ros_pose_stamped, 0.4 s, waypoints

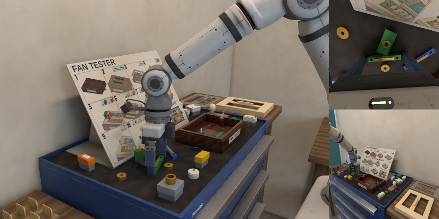R 501 283 14, 0 0 -100, 39 -92 0, 96. Camera 48 828 389, 59 -75 -30, -78 -62 1
pose: {position: {x: 0.5014, y: 0.2826, z: 0.0138}, orientation: {x: -0.980, y: -0.201, z: -0.001, w: 0.001}}
gripper: {position: 0.0958}

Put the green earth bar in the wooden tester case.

pose: {position: {x: 0.5017, y: 0.2826, z: 0.0140}, orientation: {x: -0.980, y: -0.201, z: -0.001, w: 0.002}}
gripper: {position: 0.0777}
